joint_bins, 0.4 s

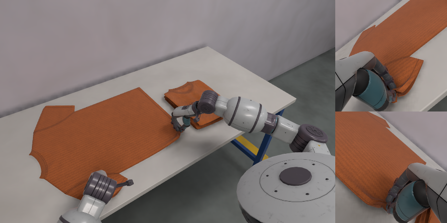R joints 112 33 -75 91 69 -61 17, 858 -5 819, 0 1 -100, 75 66 1, 0, tips 22 52 150, 30 67 152, 6 69 152. L joints 33 60 12 138 46 -93 46, 560 403 820, -1 -1 -100, -97 -23 1, 0, tips 22 -53 149, 30 -71 153, 6 -68 151. Torso joints 279. Base. Camera -63 347 1792, 72 -22 -66, -26 -97 4

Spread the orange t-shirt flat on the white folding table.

128 128 128 128 128 128 128 0 128 130 128 128 126 128 128 126 128 129 128 128 128 128 128 128 0 128 127 128 128 129 128 128 129 128 128 128 128 128
